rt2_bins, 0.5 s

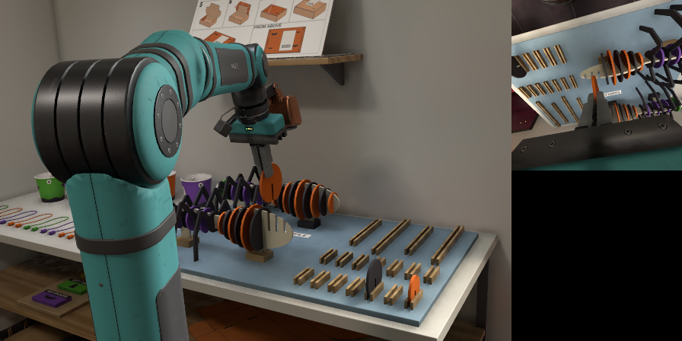R 572 183 221, 26 0 -97, -3 100 -1, 4. Camera -346 -433 475, 80 56 -22, 56 -83 -6

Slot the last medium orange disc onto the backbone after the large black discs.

0 128 129 118 128 128 128 255
